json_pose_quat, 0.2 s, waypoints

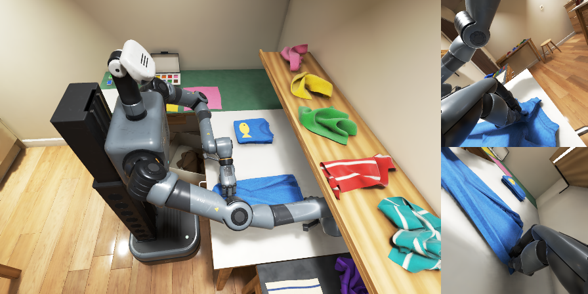R 709 -251 823, 14 8 -99, 8 99 9, 0, tips 15 41 123, 24 52 125, 6 53 125, -13 48 121. L 358 -135 844, 1 -28 -96, -6 96 -28, 0, tips 15 -41 124, 24 -52 125, 6 -55 125, -13 -48 121. Base. Camera 230 -573 1721, 13 63 -77, 99 -14 5
{"right": {"position": [0.709, -0.251, 0.823], "rotation": [0.068, 0.041, 0.996, 0.042], "gripper": 0.000, "thumb": [0.015, 0.041, 0.123], "index": [0.024, 0.052, 0.125], "middle": [0.006, 0.053, 0.125], "ring": [-0.013, 0.048, 0.121]}, "left": {"position": [0.358, -0.135, 0.844], "rotation": [0.000, -0.033, 0.989, -0.143], "gripper": 0.000, "thumb": [0.015, -0.041, 0.124], "index": [0.024, -0.052, 0.125], "middle": [0.006, -0.055, 0.125], "ring": [-0.013, -0.048, 0.121]}, "base": [0.000, 0.000, 0.000]}

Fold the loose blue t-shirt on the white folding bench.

{"right": {"position": [0.710, -0.251, 0.823], "thumb": [0.022, 0.079, 0.102], "index": [0.022, 0.029, 0.113], "middle": [0.006, 0.041, 0.118], "ring": [-0.013, 0.047, 0.121]}, "left": {"position": [0.358, -0.132, 0.840], "rotation": [0.001, -0.033, 0.993, -0.113], "thumb": [0.023, -0.079, 0.102], "index": [0.022, -0.030, 0.113], "middle": [0.006, -0.041, 0.119], "ring": [-0.013, -0.047, 0.121]}}
